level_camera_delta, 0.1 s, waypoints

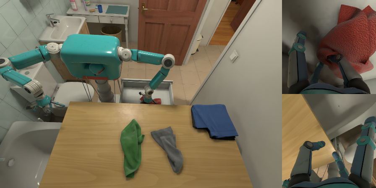R -604 881 456, 3 98 -17, -22 17 96, 31, tips 0 -22 123, 96 0 109, 0 22 123, -96 0 108. L 111 1146 667, 2 100 -9, -18 9 98, 3, tips 0 -2 121, 75 0 122, 0 -18 122, -85 0 118. Base. Camera 1881, 4 82 57, 100 -4 0

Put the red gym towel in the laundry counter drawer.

R500501499500500500499t500500500i499500501m500501500r500500500 L501499500500500500532t500529502i519500488m500494501r492500494 B500500500
